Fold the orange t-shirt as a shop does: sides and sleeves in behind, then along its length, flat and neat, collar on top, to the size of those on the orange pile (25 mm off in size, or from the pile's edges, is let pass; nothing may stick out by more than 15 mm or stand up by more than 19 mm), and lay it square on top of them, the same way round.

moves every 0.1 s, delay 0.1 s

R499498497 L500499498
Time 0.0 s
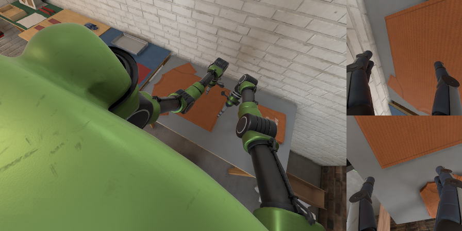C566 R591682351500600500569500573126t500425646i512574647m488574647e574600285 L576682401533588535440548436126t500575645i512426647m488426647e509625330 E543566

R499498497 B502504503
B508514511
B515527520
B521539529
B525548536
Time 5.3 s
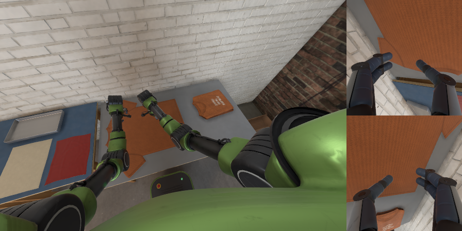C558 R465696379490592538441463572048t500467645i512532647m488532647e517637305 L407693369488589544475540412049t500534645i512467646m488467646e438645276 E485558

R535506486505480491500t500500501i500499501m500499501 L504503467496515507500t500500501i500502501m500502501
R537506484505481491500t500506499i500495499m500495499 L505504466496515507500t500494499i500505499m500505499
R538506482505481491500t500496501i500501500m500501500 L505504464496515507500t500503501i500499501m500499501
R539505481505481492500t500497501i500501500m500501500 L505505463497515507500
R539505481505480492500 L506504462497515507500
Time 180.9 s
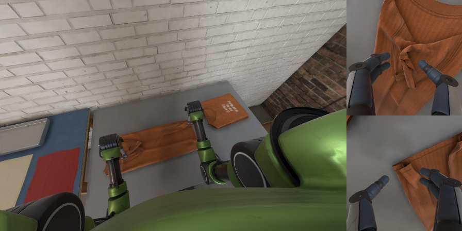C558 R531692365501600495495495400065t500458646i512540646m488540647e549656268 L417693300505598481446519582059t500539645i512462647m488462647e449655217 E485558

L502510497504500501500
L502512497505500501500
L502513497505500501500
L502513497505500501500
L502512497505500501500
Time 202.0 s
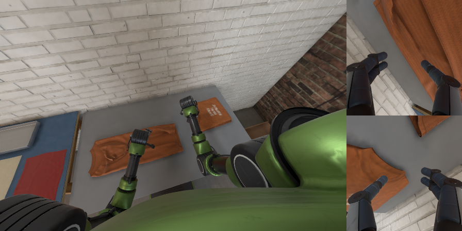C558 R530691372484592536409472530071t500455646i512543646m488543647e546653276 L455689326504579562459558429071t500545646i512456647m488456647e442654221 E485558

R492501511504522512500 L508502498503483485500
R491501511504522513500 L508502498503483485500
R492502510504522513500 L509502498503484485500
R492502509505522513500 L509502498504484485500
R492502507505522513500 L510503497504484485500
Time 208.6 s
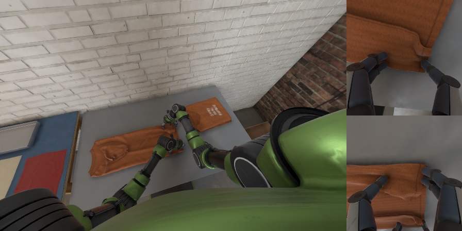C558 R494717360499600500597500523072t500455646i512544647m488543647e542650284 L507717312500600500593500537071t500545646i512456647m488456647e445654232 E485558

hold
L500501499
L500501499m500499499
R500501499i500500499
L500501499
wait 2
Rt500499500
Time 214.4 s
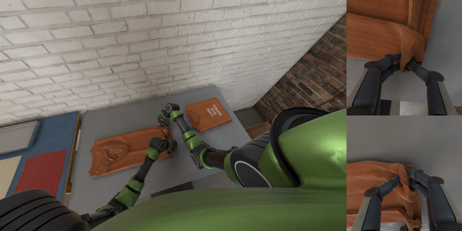C558 R484710358503600501597497523003t500491643i512510645m488511645e539650284 L497710308503600501593497537003t500509643i512489645m488488645e441654224 E485558

R484470495504502497500 L485471495504498497500
R482471494504503497500 L483471494504498498500
R481472494505503497500 L481472494504498498500
R480473493505503498500 L481473494505498498500
R480474493506502498500 L480474493505498498500
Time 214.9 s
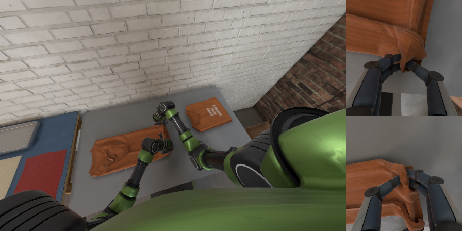C558 R478699356507599507598491519003t500491643i512511645m488511645e537650283 L491699307507600507592491539003t500509643i512489645m488489645e439653217 E485558

R480475493506502499500 L480475493506497498500
R479476493507502499500 L479476492506497498500
R478477493507502499500 L478477492507497498500
R477477492507502499500 L477478492507497498500
R477478492507502499500 L476479492507497498500
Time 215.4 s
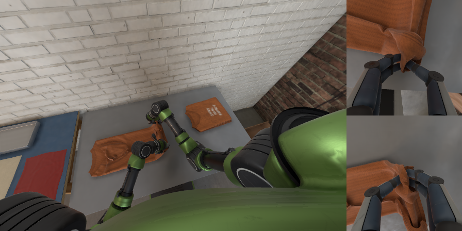C558 R470690354510598515598488516003t500491643i512511645m488511645e534650282 L483689304510598515590485541003t500509643i512489645m488489645e437651208 E485558

R477480492507502499500 L476481493506497499500
R479483493506502500500 L479483493505497499500
R483487495505502500500 L483487494504498499500
R488490496 L487490495503498499500
R493494497 L492494497502499500500
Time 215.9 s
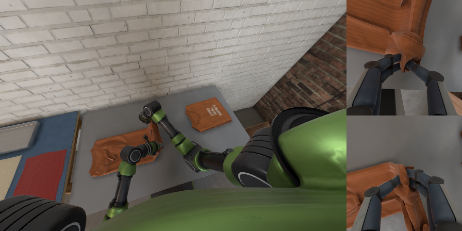C558 R461683352511597523598486512003t500491643i512511645m488511645e530649281 L475683302511597523588480543003t500509643i512489645m488489645e439649199 E485558

R497496498501500500500
hold
R500499499
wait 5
R501498499 L501498499
R501492499e500493500 L501492499e500493500
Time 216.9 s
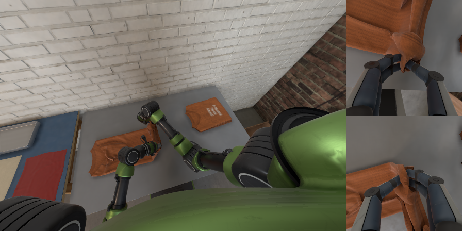C558 R460682352511596524598486512003t500491643i512511645m488511645e529649281 L473682302511596524588479543003t500509643i512489645m488489645e440648197 E485558

R501484499e500485500 L501484499e500485500
R501478499e500478500 L501478500e500478500
R501478499e500477500 L501478499e500477500
R501484499e500484500 L501484499e500483500
hold
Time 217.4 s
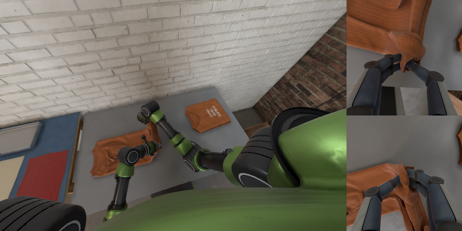C558 R460682352512596524598486510003t500491643i512511645m488511645e528649280 L472681302511596524588479542003t500509643i512489645m488489645e438648198 E485558

L500497499
hold
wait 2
L501499499
B500502500
B500509500
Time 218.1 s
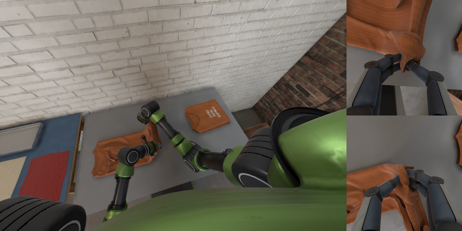C558 R456687351511596524598486512003t500491643i512511645m488511645e526654281 L469687301511596524588479544003t500509643i512489645m488489645e437653196 E485558

B500521500
B500533500
B500544500
B500552500
B500558500
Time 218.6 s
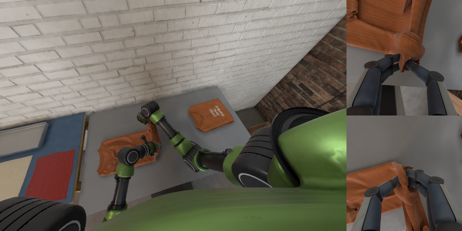C558 R453682351511597524598486513003t500491643i512511645m488511645e522650281 L466682301510597524587480544003t500509643i512489645m488489645e433649196 E485558

B500560500
B501559500
B501556500
B500550500
B500542499
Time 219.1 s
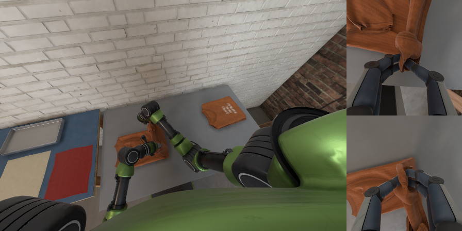C557 R453682357512596524598485511003t500491643i512511645m488511645e523649287 L466682308511596524588479543003t500509643i512489645m488489645e433648203 E485558

B500532500
B500520500
hold
hold
hold
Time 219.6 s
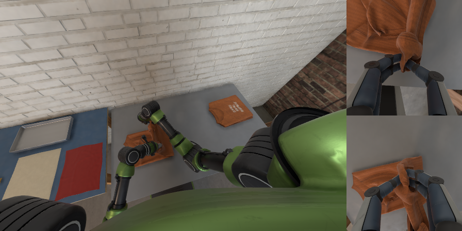C558 R461683349511596524598485513003t500491643i512511645m488511645e532650280 L474683300511596524587479544003t500509643i512489645m488489645e443649195 E485558

hold
hold
hold
hold
hold
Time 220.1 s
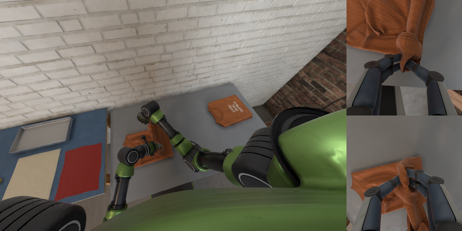C558 R459687350511596524598486512003t500491643i512511645m488511645e528654280 L472687301511596524588479543003t500509643i512489645m488489645e439653196 E485558

hold
hold
hold
hold
hold
